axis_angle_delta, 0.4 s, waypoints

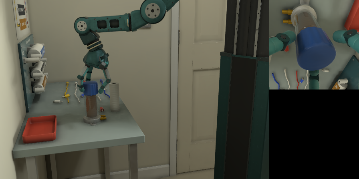R 443 -344 142, 18 -19 -97, 68 -69 26, 67, tips 0 -42 153, 37 21 153, -36 21 152. Base. Camera 977 670 440, -57 -77 -27, -80 60 -2

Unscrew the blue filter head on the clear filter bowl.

position: 0.0 -0.1 0.0; rotation: 0.00 0.00 -1.00 49.1; index: 0.0 0.0 0.0; middle: 0.0 0.0 0.0
base: 0.0 0.0 0.0
